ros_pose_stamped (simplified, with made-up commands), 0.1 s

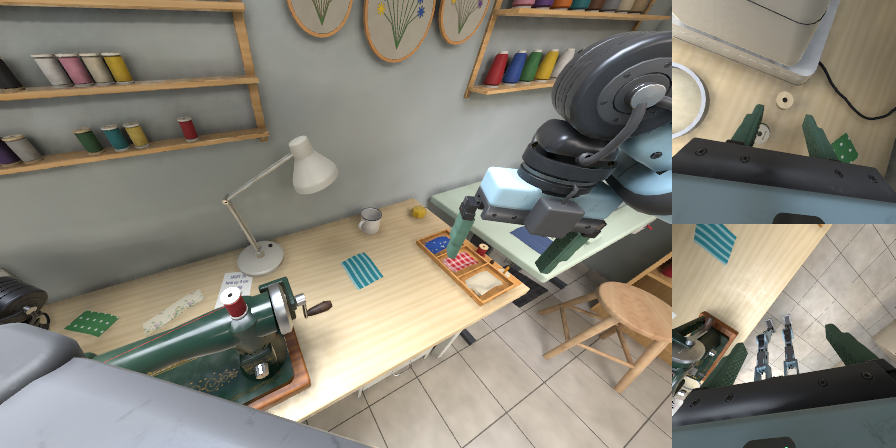R 403 -158 411, 0 0 -100, 0 -100 0, 110. L 150 743 91, -37 35 -86, 69 72 0, 55. Base. Camera 143 19 652, 74 17 -65, 22 -97 0
right_pose: {position: {x: 0.4027, y: -0.1581, z: 0.4110}, orientation: {x: -1.000, y: 0.001, z: 0.001, w: 0.001}}
right_gripper: {position: 0.1100}
left_pose: {position: {x: 0.1503, y: 0.7425, z: 0.0912}, orientation: {x: -0.362, y: -0.895, z: -0.098, w: 0.244}}
left_gripper: {position: 0.0549}
base: {forward: 0.0000, left: 0.0000, turn_left: 0.000}

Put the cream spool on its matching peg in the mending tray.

right_pose: {position: {x: 0.4022, y: -0.1581, z: 0.4121}, orientation: {x: -1.000, y: 0.001, z: 0.000, w: 0.001}}
left_pose: {position: {x: 0.1437, y: 0.7497, z: 0.0777}, orientation: {x: -0.355, y: -0.897, z: -0.099, w: 0.245}}
base: {forward: 0.0002, left: -0.0001, turn_left: 0.000}
